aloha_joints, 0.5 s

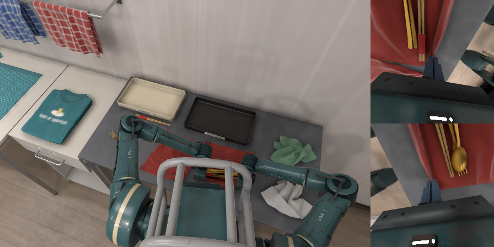R joints 89 30 -112 111 -95 70 -12, 367 -95 42, -8 -1 -100, 100 5 -8, 2. L joints 87 29 -111 112 84 -71 -3, 354 84 42, -8 0 -100, -100 -6 8, 2. Torso joints 448. Base. Camera -62 -16 1122, 52 21 -83, 33 -94 -3
[1.525, 0.510, -1.937, 1.963, 1.459, -1.233, -0.049, 0.02, 1.552, 0.521, -1.963, 1.929, -1.654, 1.220, -0.206, 0.02, 0.448, 0.000, 0.000, 0.000]

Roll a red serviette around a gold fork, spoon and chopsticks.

[1.540, 0.505, -1.891, 1.865, 1.601, -1.290, -0.177, 0.00, 1.561, 0.504, -1.915, 1.817, -1.511, 1.280, -0.338, 0.00, 0.448, 0.000, 0.000, 0.000]
